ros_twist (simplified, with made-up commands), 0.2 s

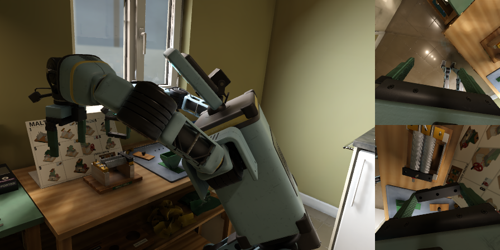R 618 -160 201, 0 0 -100, 100 -5 0, 100. L 506 351 338, 0 0 -100, 0 -100 0, 110. Base. Camera 32 978 627, 20 -94 -28, -97 -23 7

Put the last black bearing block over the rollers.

right_twist: {linear: {x: 0.015, y: 0.229, z: 0.015}, angular: {x: 0.02, y: 0.01, z: -0.62}}
right_gripper: {position: 0.093}
left_twist: {linear: {x: 0.000, y: 0.000, z: 0.000}, angular: {x: 0.00, y: 0.00, z: 0.00}}
left_gripper: {position: 0.110}
cmd_vel: {linear: {x: 0.000, y: 0.000}, angular: {z: 0.00}}
